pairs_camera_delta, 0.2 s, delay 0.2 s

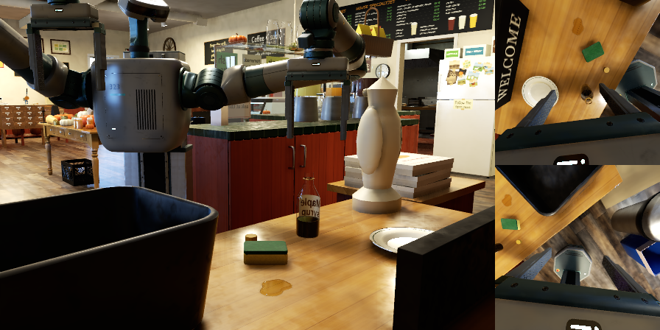R -389 -175 903, 0 99 16, -100 -1 8, 128. L 156 -70 932, 0 99 17, -95 -5 32, 108. Camera 1115, 0 -99 -16

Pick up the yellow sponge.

R: position x=+0 y=+0 z=+1 rotation rx=-0.1 ry=+0.0 rz=-0.1 | L: position x=-43 y=+41 z=-16 rotation rx=-0.1 ry=+18.9 rz=+3.6 grip=-11
